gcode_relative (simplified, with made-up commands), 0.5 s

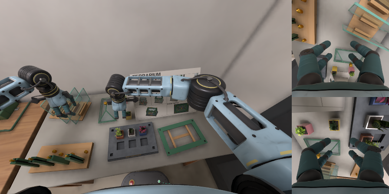R 443 123 134, 9 12 -99, -99 -12 -10, 44, tips 19 -30 131, 19 30 131, -19 30 131, -19 -30 131. L 444 378 170, 0 0 -100, 96 28 0, 46, tips 19 31 132, 19 -31 131, -19 -30 131, -19 30 131. Base. Head -3 51. Camera 131 -1 637, 63 -3 -77, -5 -100 0

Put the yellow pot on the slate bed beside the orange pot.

T1 G91 G1 X15.8 Y-4.4 Z-24.2 A0.3 B-2.5 C0.3 S44.2
T2 G91 G1 X0.0 Y0.0 Z0.0 A0.0 B0.0 C0.0 S45.7
